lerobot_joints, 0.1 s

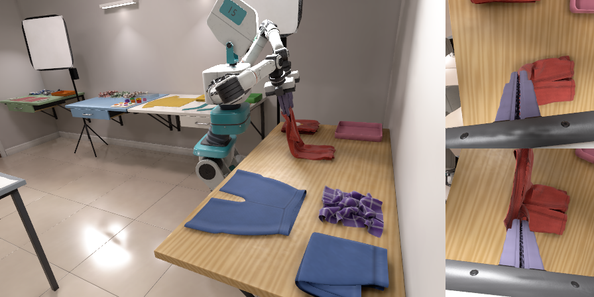R joints 117 67 -91 133 -70 78 -18, 353 -169 1010, 19 32 -93, 98 -9 17, 2. L joints 146 -2 -118 102 -45 67 164, 367 -15 1008, 18 12 -98, 98 -9 17, 3. Torso joints 306. Base. Camera 415 -1455 1369, -27 89 -38, 96 26 -8
{"right_j1.pos": 116.6, "right_j2.pos": 66.8, "right_j3.pos": -91.4, "right_j4.pos": 132.9, "right_j5.pos": -69.9, "right_j6.pos": 77.9, "right_j7.pos": -18.5, "right_grip.pos": 2, "left_j1.pos": 145.9, "left_j2.pos": -1.8, "left_j3.pos": -118.4, "left_j4.pos": 101.8, "left_j5.pos": -45.4, "left_j6.pos": 67.5, "left_j7.pos": 164.0, "left_grip.pos": 2, "t1.pos": 305.7, "forward.pos": 0.0, "left.pos": 0.0, "turn_left.pos": 0.0}

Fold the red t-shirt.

{"right_j1.pos": 116.6, "right_j2.pos": 66.0, "right_j3.pos": -91.5, "right_j4.pos": 133.5, "right_j5.pos": -68.7, "right_j6.pos": 79.0, "right_j7.pos": -16.0, "right_grip.pos": 0, "left_j1.pos": 145.1, "left_j2.pos": -1.3, "left_j3.pos": -117.9, "left_j4.pos": 102.5, "left_j5.pos": -44.4, "left_j6.pos": 67.8, "left_j7.pos": 163.5, "left_grip.pos": 4, "t1.pos": 305.7, "forward.pos": 0.0, "left.pos": 0.2, "turn_left.pos": 0.0}
